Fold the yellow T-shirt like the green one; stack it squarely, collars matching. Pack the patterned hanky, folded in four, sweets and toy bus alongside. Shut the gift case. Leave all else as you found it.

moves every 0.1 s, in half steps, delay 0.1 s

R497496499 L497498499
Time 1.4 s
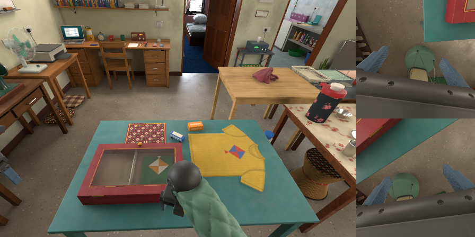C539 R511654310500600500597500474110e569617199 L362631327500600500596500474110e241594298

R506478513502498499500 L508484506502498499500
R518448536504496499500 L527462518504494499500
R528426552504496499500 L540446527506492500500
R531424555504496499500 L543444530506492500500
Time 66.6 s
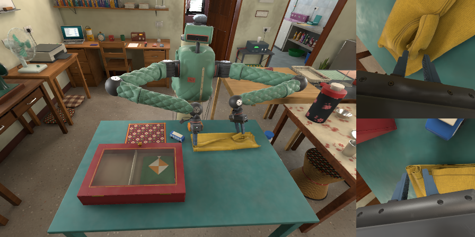C539 R535695428502585448496552585030e412623478 L615694454527588460451548573030e717631520

R498472526504500501500 L485472526505500503500
R499458528511500501500 L488458527508500506500
R499448530513500500500 L490448527511500509500e502478508
R499450528513500500500 L489452525511500509500e502480506
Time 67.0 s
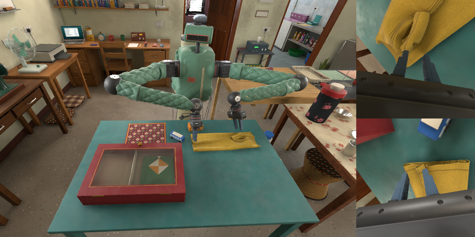C539 R535691433502587451496549587030e411620479 L612689459525589463450545574030e717629520

R498468520 L492466515e501488502
R498488507504500501500
R498498501
hold
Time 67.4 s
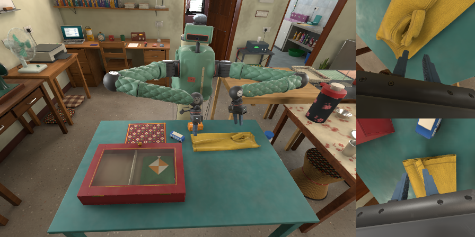C539 R535684436501590456495544590030e411616480 L611683462521592467448539576030e717625522

hold
hold
hold
L499498503
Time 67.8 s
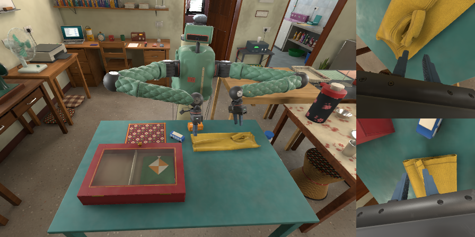C539 R535684436501590456495544590030e411616480 L611683462521592467448539576030e717625522

hold
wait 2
R501480502508500499503 L510470491507510502513
R503464501516500499500 L523442480514520504526
R504454499521500499500 L530428476516524505500
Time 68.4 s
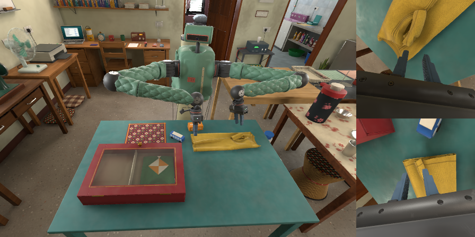C539 R535682436502592460495540591033e411616480 L612679461519593469452536580030e718625523

R504456499521500501500e515480495 L529430478519524506534
R504456499521500501500 L528428476519524506500e511482520
R504456499519500500504 L528428476516524505513e504480511
R502456499521500499500 L528428476516526505500e499484504
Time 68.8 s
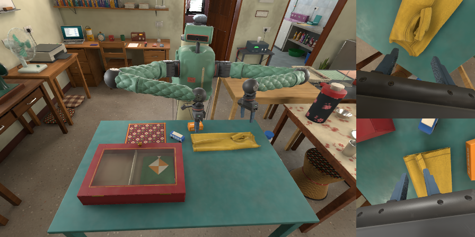C539 R537673436501597474495526596037e413611480 L619665456510597479465523591080e722621530

R502454499521500499500 L528428476518526505514e497488499
R504456499521500499500 L530430476518524505500e494488494
R504454499521500501503 L530426476516524505513e491484490
R504454499521500501500 L529428478516524505500
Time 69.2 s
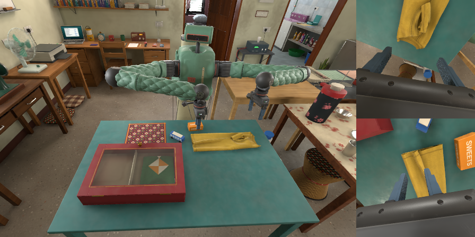C539 R538663435500600491495509599040e417607479 L626649450503600492484508598110e722617532

R502456499519500500500 L527434481516522505500
R500472500 L517456488511514503500
L503482497
R499496503500500500500
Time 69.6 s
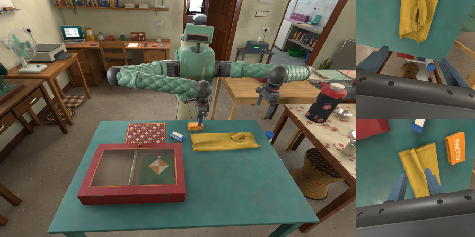C539 R538658435500600500495500600040e419606478 L630640447499600501495499600110e720615530

hold
hold
L499498503
hold
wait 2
